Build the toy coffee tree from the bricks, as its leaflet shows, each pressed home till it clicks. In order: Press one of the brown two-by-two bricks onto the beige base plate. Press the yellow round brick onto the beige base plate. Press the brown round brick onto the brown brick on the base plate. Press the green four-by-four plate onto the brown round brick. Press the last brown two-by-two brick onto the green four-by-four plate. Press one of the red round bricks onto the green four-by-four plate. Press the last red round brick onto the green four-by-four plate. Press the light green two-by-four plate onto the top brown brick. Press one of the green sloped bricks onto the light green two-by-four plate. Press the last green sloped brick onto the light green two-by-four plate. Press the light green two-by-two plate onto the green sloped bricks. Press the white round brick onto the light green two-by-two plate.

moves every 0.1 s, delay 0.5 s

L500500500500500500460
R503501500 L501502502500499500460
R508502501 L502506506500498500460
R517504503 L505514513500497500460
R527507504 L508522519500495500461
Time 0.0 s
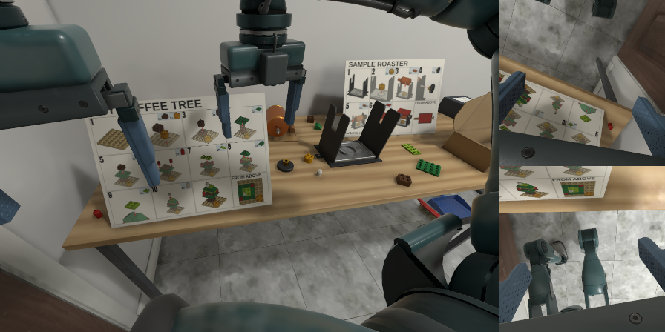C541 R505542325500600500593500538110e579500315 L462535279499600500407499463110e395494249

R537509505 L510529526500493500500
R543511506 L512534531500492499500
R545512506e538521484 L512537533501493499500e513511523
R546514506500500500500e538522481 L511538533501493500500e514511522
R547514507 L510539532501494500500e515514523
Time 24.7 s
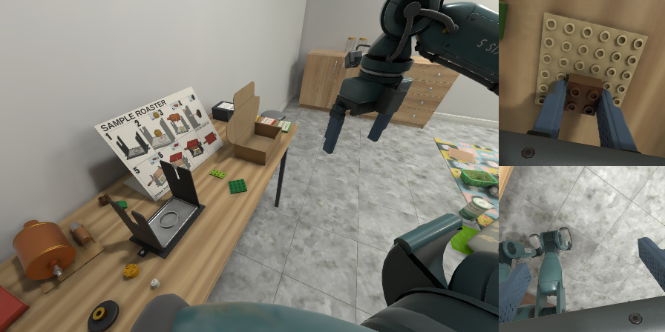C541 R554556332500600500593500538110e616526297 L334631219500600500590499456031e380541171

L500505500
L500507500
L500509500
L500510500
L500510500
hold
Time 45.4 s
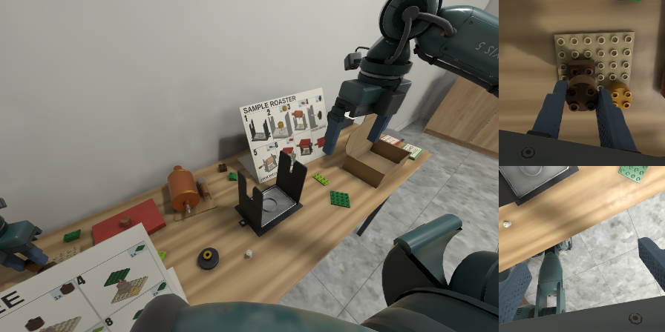C541 R554556332500600500593500538110e616527297 L371620300500600500594500534031e370543228

L500512500500502500500
L499511500
L499508500
L500506500
L500506500
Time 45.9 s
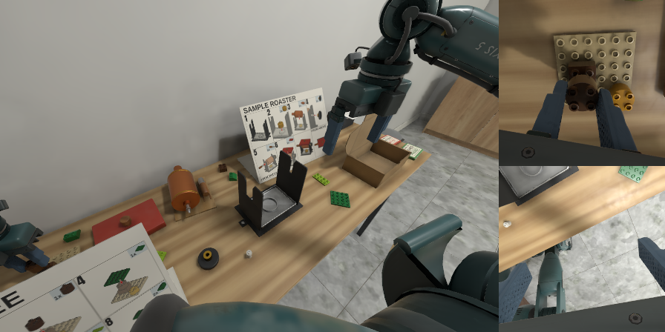C541 R554556332500600500593500538110e616527297 L371622300500600500594500533031e370544228

L500508500
L500510500
L500510500
L500511500
hold
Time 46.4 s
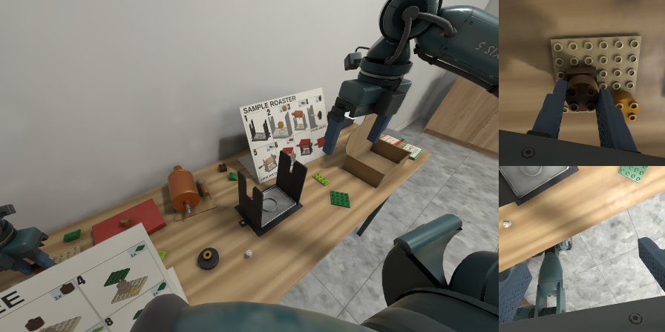C541 R554556332500600500593500538110e616527297 L371626300500600500595500531031e370545229

L500512500
hold
hold
L500506500
L500501500500500500511e500496501
L500500500
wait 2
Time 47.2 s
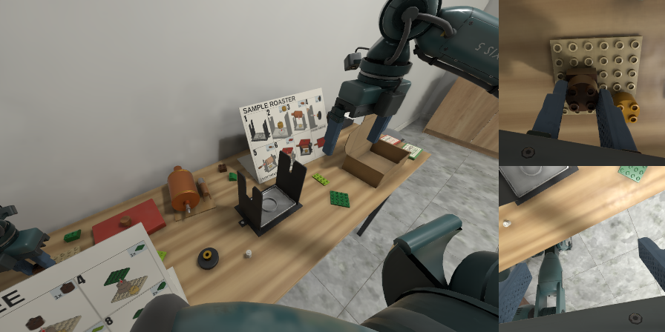C541 R554557332500600500593500538110e615527297 L370627301500600500595500531031e370546230

hold
hold
R501505502500502500471 L500497500
R503512505500505500500 L500493500
R505522510500509500500 L501487500
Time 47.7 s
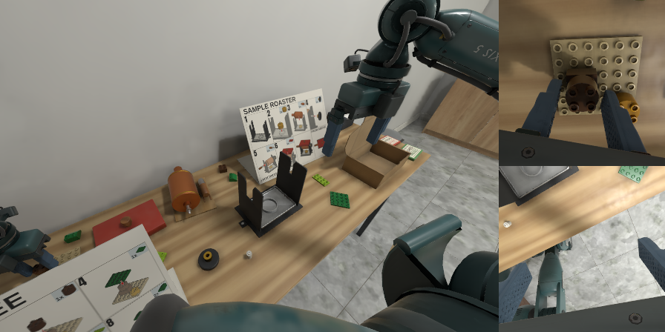C541 R554557332500600500593500538110e616527297 L371628300500600500595500531042e371546230

R507530515500512500500 L502480499500499500500
R512538519500515500500 L504472496500498499500
R516543521500517500500 L508466492500498499500
R520544522500518500500 L513459487500497500500
R523543523501517500500 L516455484500495500500
R526543522501516500500 L518452482500494500500
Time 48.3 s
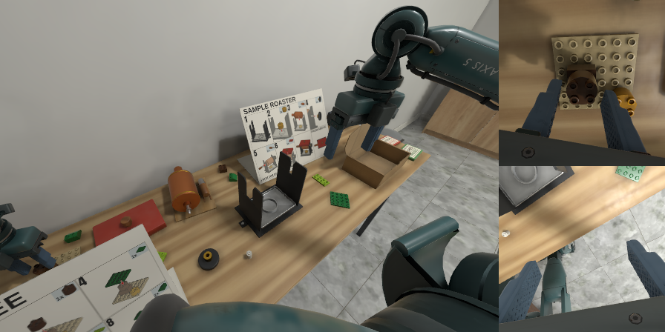C541 R555564335500600500596500529084e617529296 L371624300500600500595500531042e370545229

R527543521500515500500 L519452482499494499500
R527543521500513500500 L520452481499495499500
R526544521501510499500 L520451481500495499500e500488484
R525543520501507499500 L520451481500494500500e501486487
R524542519501506500500 L521451483499495500500
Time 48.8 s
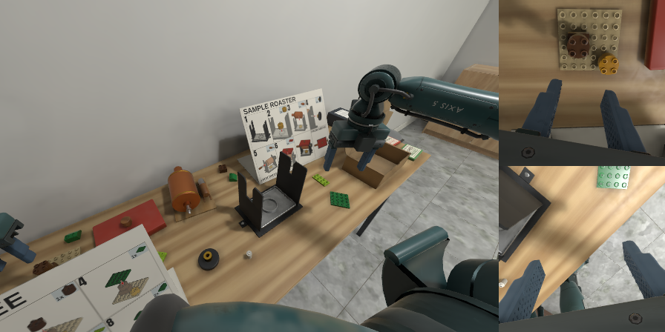C541 R565586346500600500600500499081e619535294 L377604294500600501593500537042e369539220

R521539517500505500500e492502510 L522452484499495499500
R517532513500504500500 L522450486499495499500
R511523509501502500500 L522451486500496499500
R506517505501501500500 L524450486500497499500
R502509502 L525452487499499499500
